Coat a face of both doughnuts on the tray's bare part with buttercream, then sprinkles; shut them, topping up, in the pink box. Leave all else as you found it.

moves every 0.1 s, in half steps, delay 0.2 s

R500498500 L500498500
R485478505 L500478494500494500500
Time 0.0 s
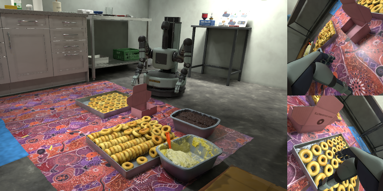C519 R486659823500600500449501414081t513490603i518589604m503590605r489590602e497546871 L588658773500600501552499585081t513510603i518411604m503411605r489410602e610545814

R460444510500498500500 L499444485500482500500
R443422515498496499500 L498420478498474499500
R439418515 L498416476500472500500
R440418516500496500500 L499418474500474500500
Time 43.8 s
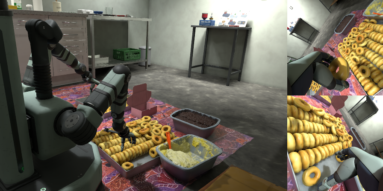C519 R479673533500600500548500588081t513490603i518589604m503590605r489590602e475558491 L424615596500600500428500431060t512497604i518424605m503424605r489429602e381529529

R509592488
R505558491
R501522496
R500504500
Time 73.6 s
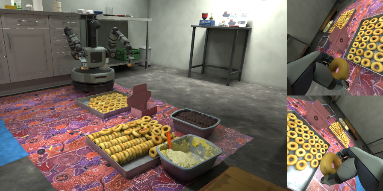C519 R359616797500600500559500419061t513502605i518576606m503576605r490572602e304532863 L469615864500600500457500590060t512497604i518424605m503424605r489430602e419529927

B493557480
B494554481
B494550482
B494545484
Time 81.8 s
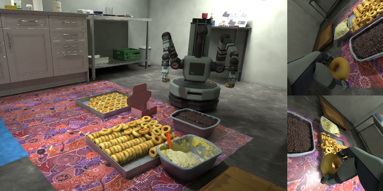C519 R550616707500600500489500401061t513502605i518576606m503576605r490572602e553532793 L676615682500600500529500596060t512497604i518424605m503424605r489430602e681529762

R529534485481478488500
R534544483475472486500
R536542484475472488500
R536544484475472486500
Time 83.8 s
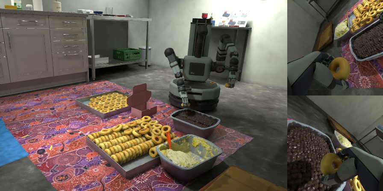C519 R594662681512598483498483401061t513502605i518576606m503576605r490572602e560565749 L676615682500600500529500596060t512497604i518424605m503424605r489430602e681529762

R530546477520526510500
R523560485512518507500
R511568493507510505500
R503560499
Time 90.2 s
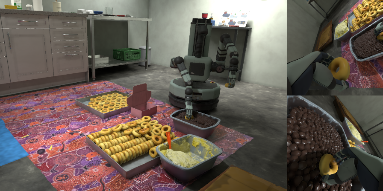C519 R601682675500600500492500400055t513506605i517575606m503572605r490569602e578581739 L676615682500600500529500596060t512497604i518424605m503424605r489430602e681528762

R506500507500530500500t499500500
R505502504500520500500t500498500i500502500m500503500r500503500
R501502503500508500500t500493500i500506500m500508500r500510500
Rt500491500i500508500m500511500r500513500
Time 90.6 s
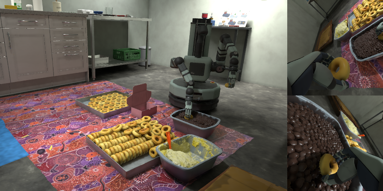C519 R600682676500600500479500402055t513506605i517575606m503572605r490569602e580582738 L676615682500600500529500596060t512497604i518424605m503424605r489430602e681528762

Rt500492500r500512500
hold
R501498498
R500490500
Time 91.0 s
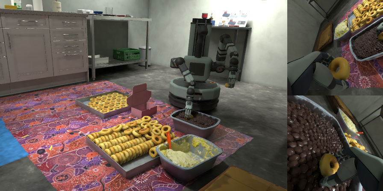C519 R601682676500600500473500404073t513497605i517583606m503582605r490581603e581582738 L676615682500600500529500596060t512497604i518424605m503424605r489430602e681529762

R500482500500492500500
R498486499500454500500
R498496499503414499500
R498500499503394499500
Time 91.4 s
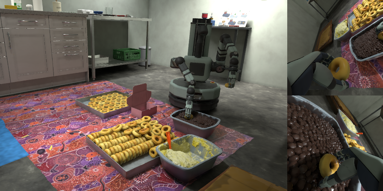C519 R601680676500600500476500403076t513495605i517584606m503583605r490584603e580581739 L676615682500600500529500596060t512497604i518424605m503424605r489430602e681528762

R500500500501390498500
R500500500499388497500
R499500502498394499500
R497500501500432500500
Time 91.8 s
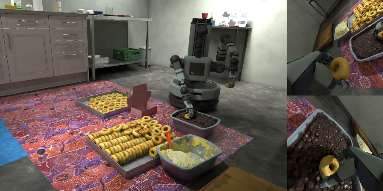C519 R601679676500600501543501410076t513495605i517584606m503583605r490584603e570579740 L676615682500600500529500596060t512497604i518424605m503424605r489430602e681528762

hold
R500500500501496498500
Rt500501500i500499500m500498500r500499500
Rt500504500i500496500m500495500r500496500
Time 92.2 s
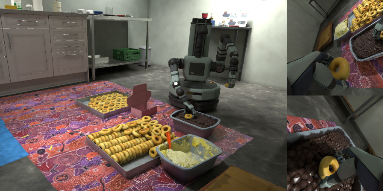C519 R601679676499600500582501442076t513495605i517584606m503583605r490584603e567585740 L676615682500600500529500596060t512497604i518424605m503424605r489430602e681528762

hold
Rt500504500i500497500m500495500r500496500
Rt500503500i500497500m500496500r500496500
Rt500504500i500497500r500496500
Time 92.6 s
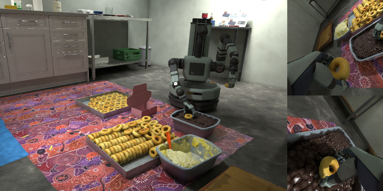C519 R601679676500600500582500442070t513497605i517581606m503580605r490582602e567585740 L676615682500600500529500596060t512497604i518424605m503424605r489430602e681528762

Ri500497500
Rt499500500i500501500r500497500
Rt500503500i500499500m500498500r500495500
Rt500501500m500499500r500499500
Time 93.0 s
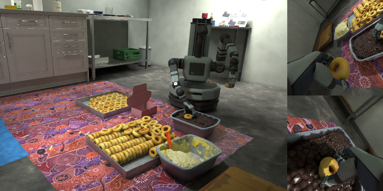C519 R601679676500600500582500442061t513502605i517577606m503576605r490577602e567585740 L676615682500600500529500596060t512497604i518424605m503424605r489430602e681528762

Rt500502500i501500500r500498500
Rt500503500i500499500m500499500r500498500
R500502500500502500500t500500499m500501500r500502500
R501504498500512500500t500502500m500499500r500499500
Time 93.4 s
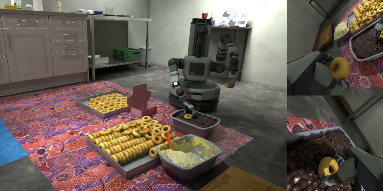C519 R601679676500600500582500442059t513504605i517576606m503575605r490574602e567585740 L676615682500600500529500596060t512497604i518424605m503424605r489430602e681528762

R503506497500522500500t500503500i500499500m500498500r500497500
R501506496498526499500t500499500m500501500r500502500
R498506495498526499500t500498500m500501500
R492504499500518500500t500497500
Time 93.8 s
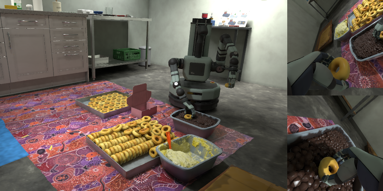C519 R601680676500600501576500436057t513506605i517576606m503574605r490572602e567585740 L676615682500600500529500596060t512497604i518424605m503424605r489430602e681528762

R489504507500504500500m500501500
R490502509500490500500
R496504511500478500500
R503504510500468500500m500499500
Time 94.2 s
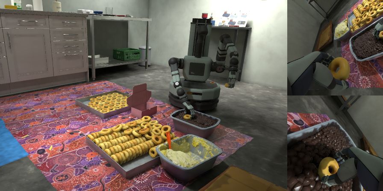C519 R600681676500600500568500427059t512503605i517575606m503575605r490575603e567584740 L676615682500600500529500596060t512497604i518424605m503424605r489430602e681528762

R509504505500462500500
R514504497500462500500
R514506490500464500500
R511504489500474500500
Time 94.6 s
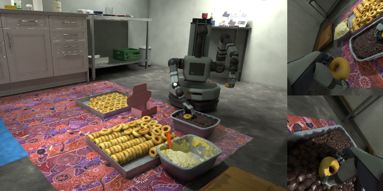C519 R600681678500600500582500443060t512503605i517575606m503576605r490575603e566586740 L676615682500600500529500596060t512497604i518424605m503424605r489430602e681528762

R504504491500488500500t500501500
R496502494500504500500
R490502498500518500500t500502500
R490500503500526500500
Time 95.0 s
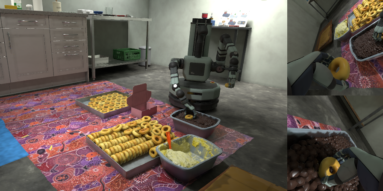C519 R602682676500600500591500459060t512502605i517575606m503576605r490575603e568593739 L676615682500600500529500596060t512497604i518424605m503424605r489430602e681528762

R495502507500528500500t500499500i500503500m500502500r500503500
R498502506500520500500t500494500i500506500m500506500r500506500
Rt501491500i500508500m500510500r500508500
Rt501491500m500507500
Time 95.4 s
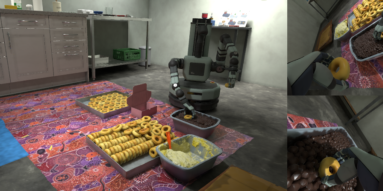C519 R601682676500600500584500445060t513503604i517576606m503576605r490576603e567589739 L676615682500600500529500596060t512497604i518424605m503424605r489430602e681528762

Rt500497500m500503500
hold
hold
Rt500501500
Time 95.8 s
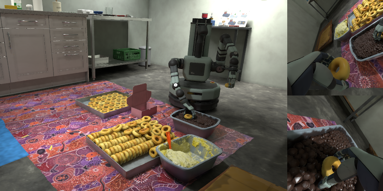C519 R601682676500600500581501442078t513493604i518584606m503584605r490584603e567588739 L676615682500600500529500596060t512497604i518424605m503424605r489430602e681529762

hold
hold
hold
hold
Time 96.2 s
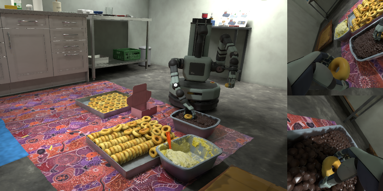C519 R601682676500600500582501442076t513495605i518584606m503584605r490584603e567588739 L676615682500600500529500596060t512497604i518424605m503424605r489430602e681528762

hold
hold
hold
hold
